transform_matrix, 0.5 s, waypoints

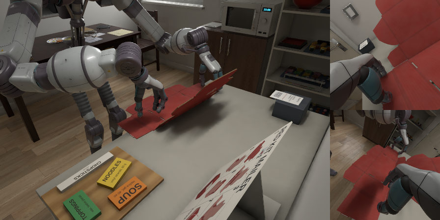R 686 -151 79, -2 -15 -99, 8 99 -15, 61, tips 22 17 153, 30 98 155, 6 99 155. L 706 260 30, -2 0 -100, -100 8 2, 59, tips 21 -19 153, 30 -99 154, 5 -98 154. Base. Camera 1247 -659 565, -57 61 -54, 74 67 -2
right matrix: -0.997 0.077 -0.019 0.686 0.079 0.986 -0.145 -0.151 0.007 -0.146 -0.989 0.079; gripper: 0.061; thumb: 0.022 0.017 0.153; index: 0.030 0.098 0.155; middle: 0.006 0.099 0.155
left matrix: -0.076 -0.997 -0.017 0.706 -0.997 0.076 -0.003 0.260 0.004 0.016 -1.000 0.030; gripper: 0.059; thumb: 0.021 -0.019 0.153; index: 0.030 -0.099 0.154; middle: 0.005 -0.098 0.154
base: 0.000 0.000 0.000

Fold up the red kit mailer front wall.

right matrix: -0.997 0.076 -0.021 0.709 0.079 0.986 -0.146 -0.155 0.010 -0.147 -0.989 0.034; middle: 0.006 0.098 0.155
left matrix: -0.077 -0.997 -0.020 0.705 -0.997 0.077 -0.002 0.259 0.004 0.020 -1.000 0.036; gripper: 0.061; thumb: 0.021 -0.017 0.153; index: 0.030 -0.098 0.154; middle: 0.005 -0.099 0.154
